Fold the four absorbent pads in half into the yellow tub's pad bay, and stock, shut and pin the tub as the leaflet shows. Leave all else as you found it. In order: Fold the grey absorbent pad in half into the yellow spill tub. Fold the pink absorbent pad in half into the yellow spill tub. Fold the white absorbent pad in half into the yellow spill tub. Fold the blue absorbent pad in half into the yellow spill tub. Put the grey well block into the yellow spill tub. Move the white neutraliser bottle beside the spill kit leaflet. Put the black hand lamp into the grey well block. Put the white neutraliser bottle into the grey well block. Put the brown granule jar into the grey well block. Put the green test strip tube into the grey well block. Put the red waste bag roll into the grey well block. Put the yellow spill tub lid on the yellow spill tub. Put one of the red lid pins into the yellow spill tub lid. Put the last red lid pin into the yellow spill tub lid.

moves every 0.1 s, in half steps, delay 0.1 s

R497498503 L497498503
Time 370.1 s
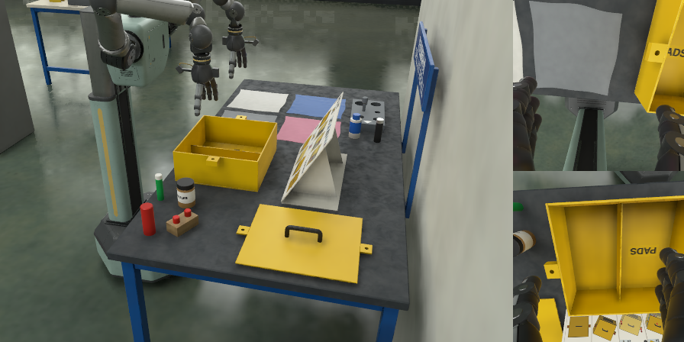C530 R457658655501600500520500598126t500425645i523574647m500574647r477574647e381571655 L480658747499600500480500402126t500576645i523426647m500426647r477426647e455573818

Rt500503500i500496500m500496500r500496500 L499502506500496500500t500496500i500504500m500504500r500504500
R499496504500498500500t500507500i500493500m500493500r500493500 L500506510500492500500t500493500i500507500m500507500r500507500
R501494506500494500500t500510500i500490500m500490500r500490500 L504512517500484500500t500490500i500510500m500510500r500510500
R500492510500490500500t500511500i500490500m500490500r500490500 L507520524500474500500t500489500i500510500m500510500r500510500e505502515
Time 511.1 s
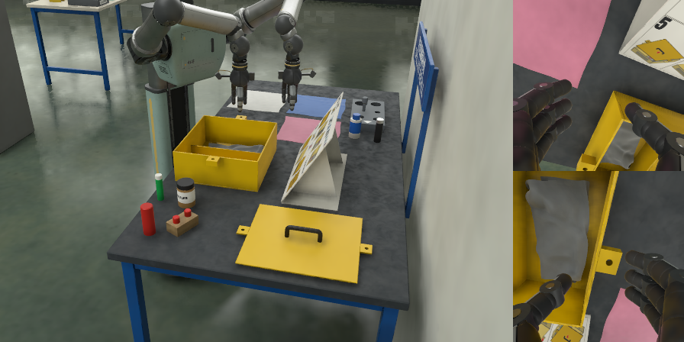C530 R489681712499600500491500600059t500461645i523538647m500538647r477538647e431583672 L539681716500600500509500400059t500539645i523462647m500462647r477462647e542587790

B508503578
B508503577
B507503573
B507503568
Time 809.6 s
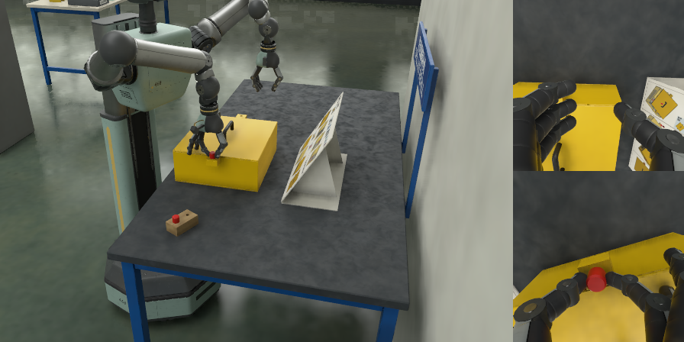C530 R466690622503600497411504545016t500480645i523577645m500514645r477577645e406592586 L513667720500600499596500473041t500526645i523467646m500468647r477467647e502588794

R498498500
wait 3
Rt500515495i500502499m500477489r500502499
R498500500t500520492m500471484r500501500
R498502500i500501500
R498504502t500520492m500470484
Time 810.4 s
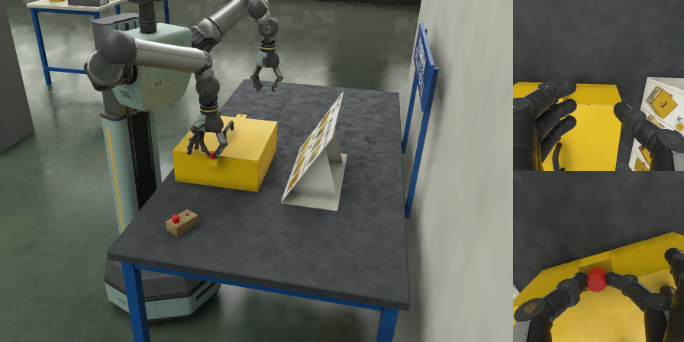C530 R466690622503600497411504545016t500480645i523578645m500514645r477579645e406592586 L513667720500600499596500473041t500526645i523467646m500468647r477467647e502588794

R496504501i500499501r500499500
R496504499
R496506499
R498508500
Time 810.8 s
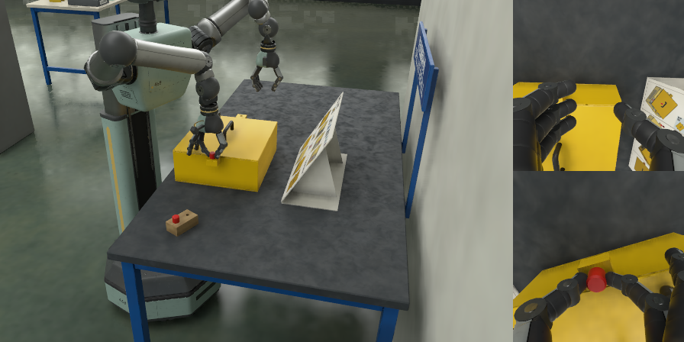C530 R466691622503600497411504545015t500480645i523578645m500514645r477578645e406592585 L513667720500600499596500473041t500526645i523467646m500468647r477467647e502588794

R498510500
hold
R496512499500500500500
hold
hold
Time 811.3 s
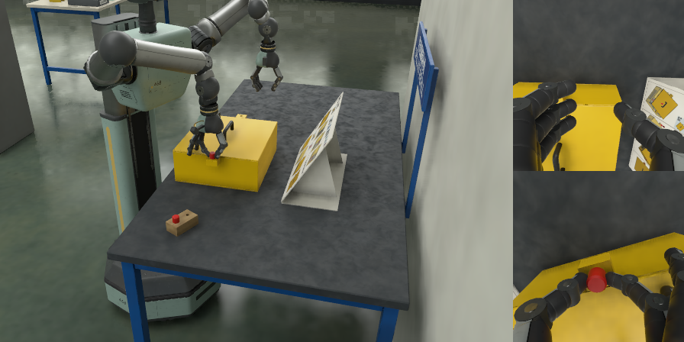C530 R466691622504600497411505545015t500481645i523578645m500514645r477579644e406592585 L513667721500600499596500473041t500526645i523467646m500468647r477467647e502588794

hold
R496510499
R496508499
R496504499
R496502499
R496500499
R498496500
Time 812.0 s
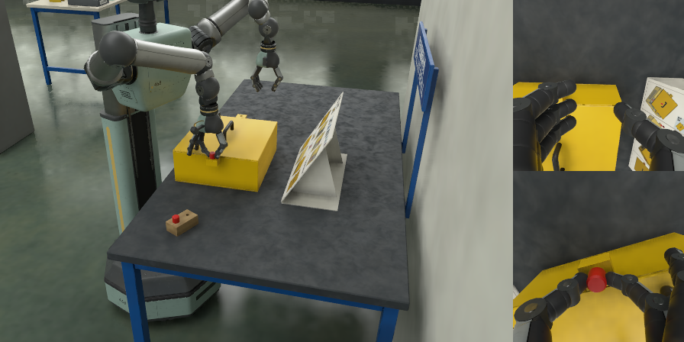C530 R466691622503600497411504545015t500481645i523578645m500514645r477579644e406592585 L513667720500600499596500473041t500526645i523467646m500468647r477467647e502588794

R498494500
hold
R496496501
hold
